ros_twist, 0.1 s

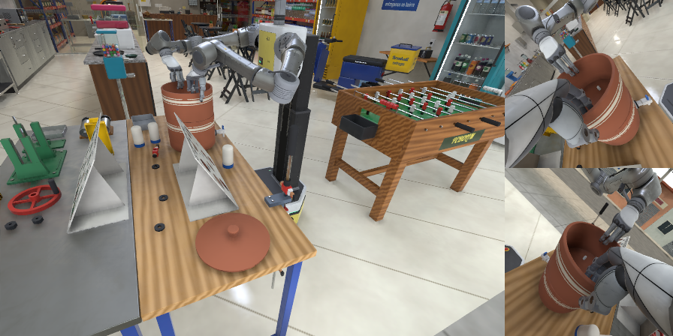R 644 17 1100, 0 0 -100, -27 96 0, 36, tips 14 25 134, 25 77 136, 6 77 135, -11 44 71. L 582 250 1099, 0 0 -100, -26 96 0, 36, tips 14 -24 134, 26 -77 135, 7 -77 135, -11 -43 70. Base. Camera 816 1442 1481, -34 -77 -54, -92 38 4

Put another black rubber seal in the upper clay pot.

right_twist: {linear: {x: 0.001, y: -0.003, z: 0.037}, angular: {x: 0.00, y: 0.00, z: 0.00}}
right_gripper: {position: 0.036}
right_thumb: {thumb_x: 0.000, thumb_y: 0.000, thumb_z: 0.000}
right_index: {index_x: 0.000, index_y: 0.000, index_z: 0.000}
right_middle: {middle_x: 0.000, middle_y: 0.000, middle_z: 0.000}
right_ring: {ring_x: 0.000, ring_y: 0.000, ring_z: 0.000}
left_twist: {linear: {x: 0.006, y: 0.005, z: 0.036}, angular: {x: 0.00, y: 0.00, z: 0.00}}
left_gripper: {position: 0.037}
left_thumb: {thumb_x: 0.000, thumb_y: 0.000, thumb_z: 0.000}
left_index: {index_x: 0.000, index_y: 0.000, index_z: 0.000}
left_middle: {middle_x: 0.000, middle_y: 0.000, middle_z: 0.000}
left_ring: {ring_x: 0.000, ring_y: 0.000, ring_z: 0.000}
cmd_vel: {linear: {x: 0.000, y: 0.000}, angular: {z: 0.00}}
